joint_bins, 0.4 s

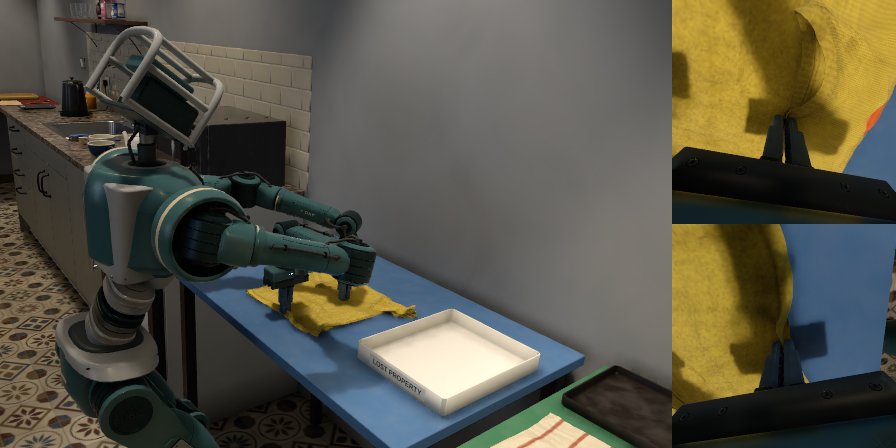R joints 75 22 -94 108 74 -85 -3, 366 -28 814, -1 0 -100, -100 0 1, 3. L joints 83 -8 -101 46 -89 79 145, 541 -55 820, 0 1 -100, 100 0 0, 5. Torso joints 353. Base. Camera -413 -1198 1507, 59 74 -31, 79 -61 5

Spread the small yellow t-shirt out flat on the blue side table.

128 128 128 128 128 128 128 12 129 130 128 135 127 128 132 9 128 128 128 128
